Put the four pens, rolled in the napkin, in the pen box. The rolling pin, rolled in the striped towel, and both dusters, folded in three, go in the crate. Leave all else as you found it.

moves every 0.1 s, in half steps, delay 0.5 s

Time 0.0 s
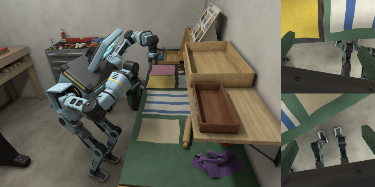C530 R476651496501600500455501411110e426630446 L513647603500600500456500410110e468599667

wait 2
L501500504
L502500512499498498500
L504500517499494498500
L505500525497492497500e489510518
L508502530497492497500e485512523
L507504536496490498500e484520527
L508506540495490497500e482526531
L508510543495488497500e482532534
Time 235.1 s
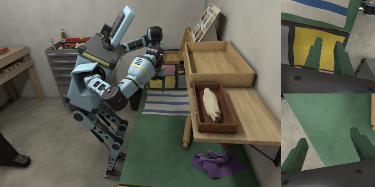C530 R508632484499600500595501470074e458610436 L517631589499600500401499516022e510609657

R500542500e502544496 L500544500502500499500e507544499
R500544500499500498500e502546496 L500546500e507546502
R500544500e502546496 L500546500e507546502
R500542500e502544496 L500540500499500498500e507542502
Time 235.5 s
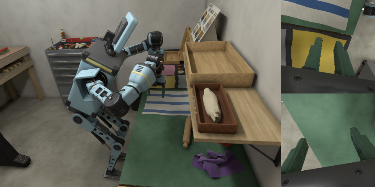C530 R508642484499600500595501470074e458620435 L517640589499600500401499516022e511618657

R500534500e503540497 L500532500e507536499
R498524501e504534499 L497524500e507530496
R498514501502500499500e502518499 L497514500
Re499508498
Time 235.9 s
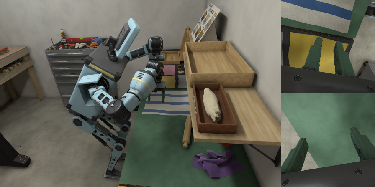C530 R508651484500600500595500470074e459630434 L517650589499600500401499516022e513628657

hold
hold
hold
hold
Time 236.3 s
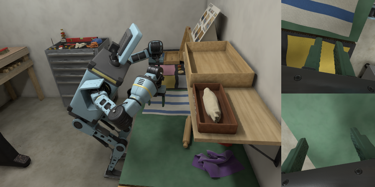C530 R507656484500600500595500470074e460636434 L517655589500600500401500516022e514634657

R508512494498500494500e490496495 L497508503
R515524490497500490496e481492490 L495516507e495498515
R524532488497500487500e477494488 L492522509e491494523
R530536485497498484493e477498488 L491522511e491496521
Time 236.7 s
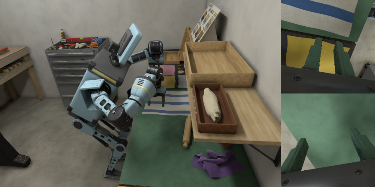C530 R507656484500600501595500470074e460636434 L517655589500600500401500516022e514634657

R534540481497498484500e481508490 L490526513e490496525
R538544480497500484500e487516490 L490532513e485490529
R541544481497500484500 L489532515e483490533
R541542481497500484495 L487532516e485490531
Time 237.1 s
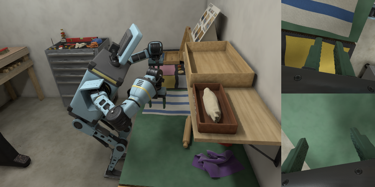C530 R510661483507600499595493470070e457635432 L516658590500600500401500516022e513633660

R541538481497500484500 L486534517e483490530
R543538482497500487500 L486536517e484490527
R548534483499500490500 L487536516e487498522
R553530481499500493500 L489534515
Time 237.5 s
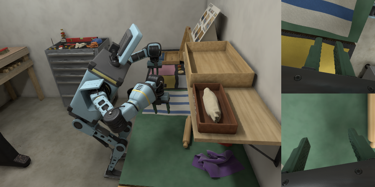C530 R519670479518598496594482471067e454638430 L514664593500600500401500516022e510632666

R557530480498500494500 L489532515
R560528481498500494500 L489528515
R558526482499500493500 L490526513
R554522483 L492522509
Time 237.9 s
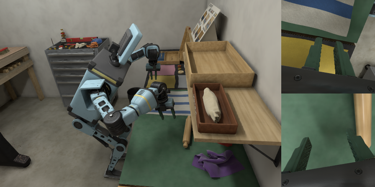C530 R530678474528596495592472471062e454641430 L510672597500600500401500516022e506630671

R545518485499500496500 L494516508
R533512490499500496500 L495512507500502500500
R519506494 L497508503
hold
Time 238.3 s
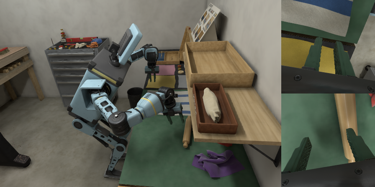C530 R541683471531595494591469472062e459644433 L508678599500600500401500516022e505634675

hold
hold
R509508498501502504500
R517518496502502509500
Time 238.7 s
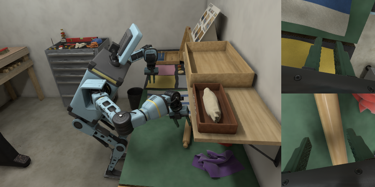C530 R548686469533594494590466472062e463646435 L507680601500600500401500517022e504635677

R521524497502500512500
R520524496502500512500
R514524498503502510500
R510524499502502509500
R506522498501500507500
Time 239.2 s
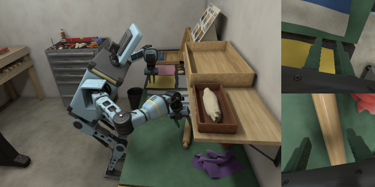C530 R549687468531595494590468471062e465646437 L507680600500600500401500517022e504635676

R504520499501500507500
R503516497501500507500
R503512500501500507500
hold
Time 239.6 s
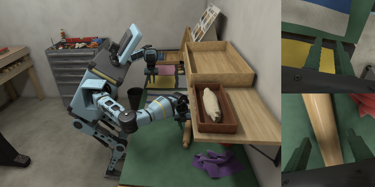C530 R553693468523597496592477470062e470648440 L507680600500600500401500517022e504635676

hold
hold
R500500500500500500460
R500500500500500500460
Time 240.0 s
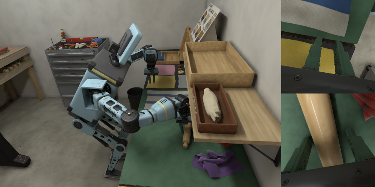C530 R554696467518598496594482470062e472649442 L507680600500600500401500517022e504635676

R500500500500500500460
R500500500500500500460
hold
hold
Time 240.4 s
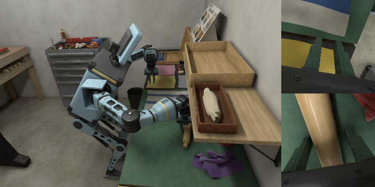C530 R554697468517599497594483470061e472649443 L507680600500600500401500517022e504635676

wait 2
R497492503e497490497
R494484502
R491476505
R487476509
R482480518500498500500
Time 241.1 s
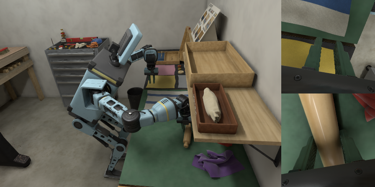C530 R554697468517599497594483470040e472649443 L507680600500600500401500517022e504635676

R478484524500496500500
R473488536500496500500
R466490547500496500500
R461492557498496501500
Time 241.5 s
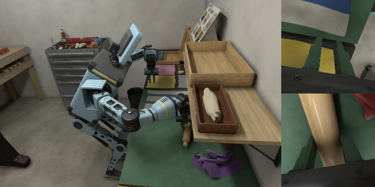C530 R553694468517599497594483470040e471647442 L507680600500600500401500517022e504636676

R459492563498496501500
R459492569500494500500e507492505
R459494572500494500500e509492508
R463496571498494501500e517496514
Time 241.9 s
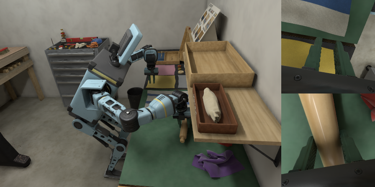C530 R547691475517598497594483472040e470646440 L507680600500600500401500517022e504636676

R467496573e521498519
R471500577501496502500e528498526
R474498583500496500500
R476502592500496500500
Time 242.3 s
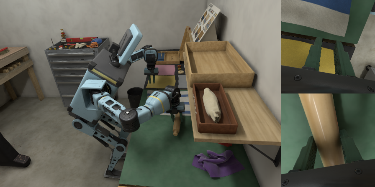C530 R539689488518598496595482476040e471645441 L507681600500600500401500517022e504636676

R478500600500496500500
R479502605500496500500
R480502606500496500500e554494572
R482502605500496500500e549492573
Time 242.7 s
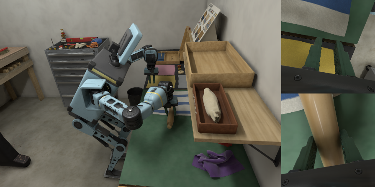C530 R532689504517598497596483479040e476645446 L507680600500600500401500517022e504635676

R483502601500496500500e545496577
R487502593e538498575 L500498500
R489504580500498500500
R492504562500498500500
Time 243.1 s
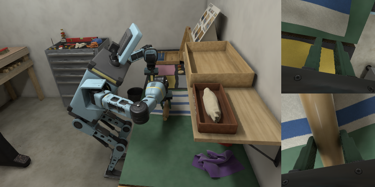C530 R527690526517598497597482481040e487645460 L507680600500600500401500517022e504635676

R494506545500496500500
R496510529
R498512520
R499516514
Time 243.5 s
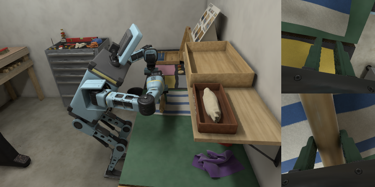C530 R523690547517598497597483484040e496644476 L507680601500600500401500517022e504636676

R499518511
R499516508
R501512504
hold
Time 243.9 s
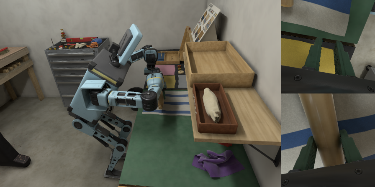C530 R522692556517598497597483485040e498646482 L507680601500600500401500517022e504636676

R500502500
hold
hold
R500500500498500501514
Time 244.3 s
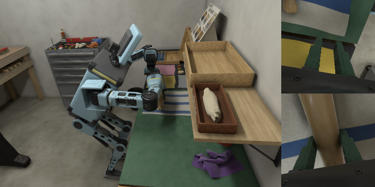C530 R522696558517598497597483485040e498648484 L507680601500600500401500517022e504636676

hold
hold
hold
hold
hold
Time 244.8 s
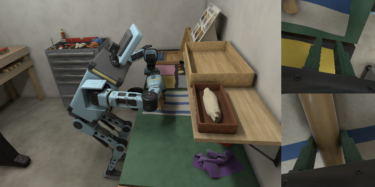C530 R522697558517598497597483485040e498648484 L507680601500600500401500517022e504636676

R499498498
R499488498
R496476498
R495462497
R492454494
R489458491
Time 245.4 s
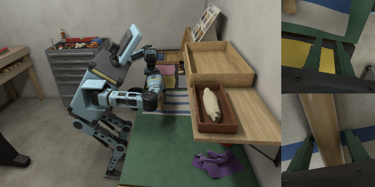C530 R522697558517599497597483485054e498648484 L507680601500600500401500517022e504636676

R489468491500500500495e497478490
R483484486e494486484 L500504500
R477498480501502504492e492498475 L497506500
R470506471501502507500 L496512501
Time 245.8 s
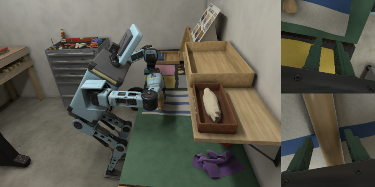C530 R521690557517599497597483485054e498644483 L507680601500600500401500517022e504636676

R462510461501500507495 L493516501
R455512454501500507500 L491520502
R452514449501500507495 L488524502
R449514446501502507500 L488528502
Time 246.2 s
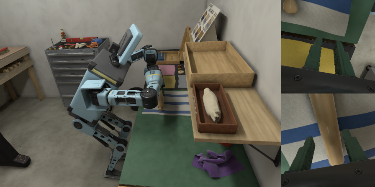C530 R518685555517599497597483485045e497641480 L507681601500600500401500517022e504636676

R446516443502502509496 L488528502
R446516446502500509500 L488526502
R450516448501500507495 L490526503
R454514452499500508500 L490524503
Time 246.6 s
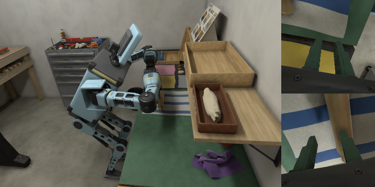C530 R509687546511599498598488485035e493644470 L505684601500600500401500517022e504638677

R457514455501502510495e464504455 L490522503
R466512463501502507500 L493518501
R475510474500500506500 L494514500
R487506488501500504500
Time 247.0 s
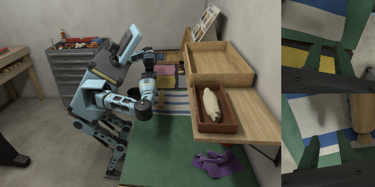C530 R498690534507600499598493484026e486648457 L503690601500600500401500517022e504641678

R496502495
hold
hold
R500508503 L500508500
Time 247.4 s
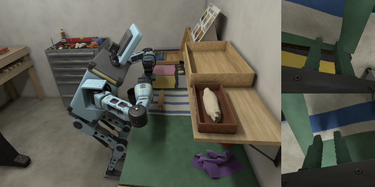C530 R490693525501600499599499483021e479649449 L501695602500600500401500517022e504644678

R500514503 L500514500e500500500
R498520504 L498520501
R498522504 L498520501
R498520504 L497520500
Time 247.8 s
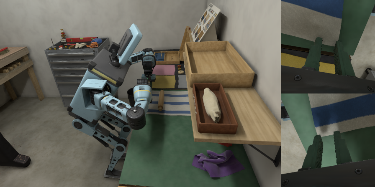C530 R489694524500600500599500483021e478649448 L501695602500600500401500517022e504644678

R500514503 L499516498
R500508503
hold
hold
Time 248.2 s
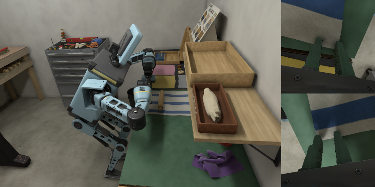C530 R489698525500600500599500483021e479652449 L501699602500600500401500517022e504645678

hold
R502504499500500500497 L502508499500500500496
R504504499500500500493 L502506499500500500493
R504504499 L504506499
R506504498500500500493 L507506499500500500492
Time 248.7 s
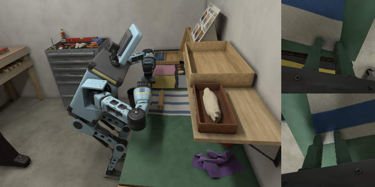C530 R489699526500600500599500483021e479653449 L500700602500600500401500517022e504646678

R509504498500500500493 L510504499500500500492
R510504497500500500495 L510504499500500500495
R509504498 L509504498
hold
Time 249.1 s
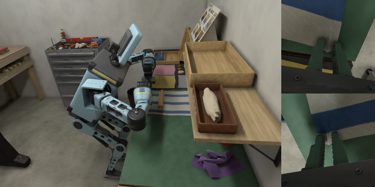C530 R489699525500600500599500483014e479653449 L501700602500600500402500517015e504646678

hold
hold
R504492499 L503494500
R506480498 L506480500
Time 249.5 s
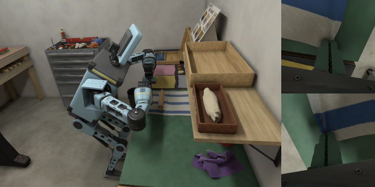C530 R490699525500600500599500483002e479653449 L502700601500600500402500517002e504646678

R507468496 L508468501
R510462497 L510462499
R516458497 L514458498
R520456496 L520456496
R525458495 L525458495
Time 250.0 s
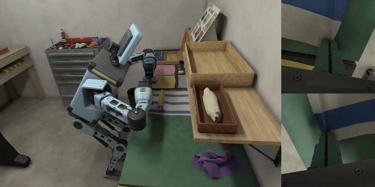C530 R491697525500600500599500483002e479652449 L503698601500600500402500517002e504645678

R529462494 L530462495e503478492
R535468494500500503500 L535468494501498502500e505480490
R535474494e505478506 L535474494501500504500e504484486
R539478493500500506500e503470503 L538476492502500506500
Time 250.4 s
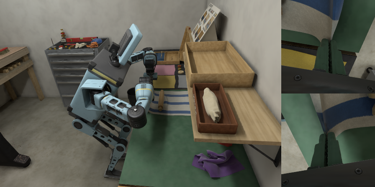C530 R494688524500600500599500483002e480647449 L506689601500600500402500517002e504641677

R540478492501500507500e504466507 L539478493501500507500
R540484492502500506500e504476507 L539484493500500506500
R539490493502500506500 L539490493501500504500
R536498493501500507500 L536498493502500506500
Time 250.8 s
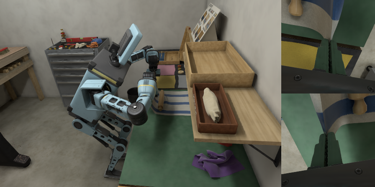C530 R501681523499600500599501483002e481643451 L513682600499600500401499517002e505637675

R535504494501500507500 L535504494502500509500
R533510496501500507500 L535510494502500509500
R532514494502500509500 L532512494502500509500
R529516494502500509500 L529516494502500509500
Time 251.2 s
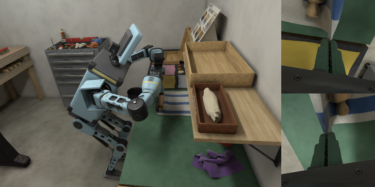C530 R510678522493600501598507483002e481638452 L521679598494600501402494517002e507635671

R527518495501500510500 L526518494501500510500
R525522495502500512500 L525522495502500512500
R520528496502500514500e511500517 L523526496503500513500
R517532496503500516500e510494515 L517532496503500516500
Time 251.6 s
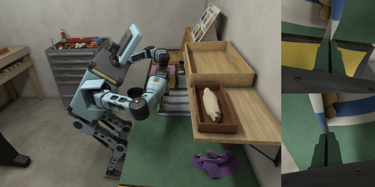C530 R517679521487599502598513483002e484640455 L528680597487599502402487517002e510637667

R514532498503500516500e510502515 L513532497503500516500
R509532498503500513500 L507532499503500516500
R504530499502500512500 L504530499503500513500
R502526499502500512500 L502526499503498510500
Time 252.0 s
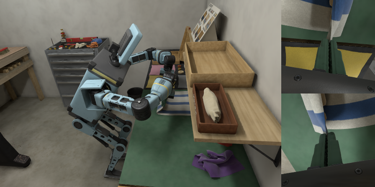C530 R522684520478597503596522484002e486642458 L534685596478598504404478517002e512640662

R500520500501500510500 L500520500502500509500
R500510500 L500510500500500506500
R498504501501500502500
hold
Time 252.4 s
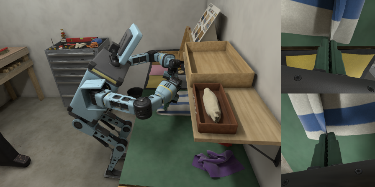C530 R524691519468594505593533484002e488644461 L536692596467594506407467516002e514644658

hold
hold
hold
hold
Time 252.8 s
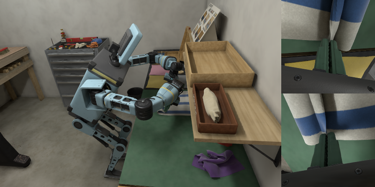C530 R524694519463593506592537485002e489646462 L536695596463593506409463516002e515646657

hold
R500500500498500501515 L500500500500500500515
hold
hold
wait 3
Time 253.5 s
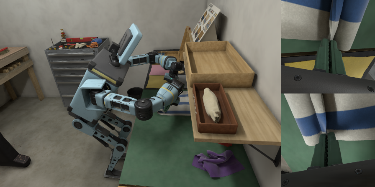C530 R524694519463593506591537484002e489646462 L536695596463593506408463516011e515646657

hold
hold
R502500499 L503500500
R507500496 L507502499
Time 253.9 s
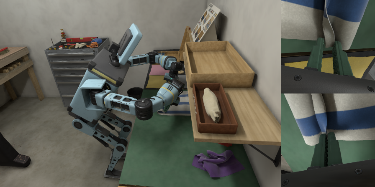C530 R524694519463593505591537484009e489646462 L536695596463593506408463516017e515646657

R513502497 L512502498e503492492
R517504496 L519504497e504488489
R520502496 L521502497e505486485
R517502496 L516502497e505486485
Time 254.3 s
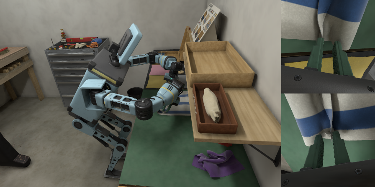C530 R524694519463593505591537484017e489646462 L536695596463593506408463516017e515646657

R510496499500500497500 L509496498500500497500e502486493
R504486502499500493500 L503484497499500493500
R500470503498500486500 L497470497498500488500
R495458507497500484500 L495458494497500484500
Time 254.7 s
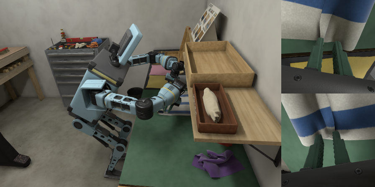C530 R528694518463593506591538484017e490646464 L540695595463593506409463516017e515644654

R495452510497500484500 L492454491496500483500
R495460512497500484500 L491460489497500484500
R495472515497500484500 L488472489498500486500
R490486519498500486500e496482495 L483484486498500486500
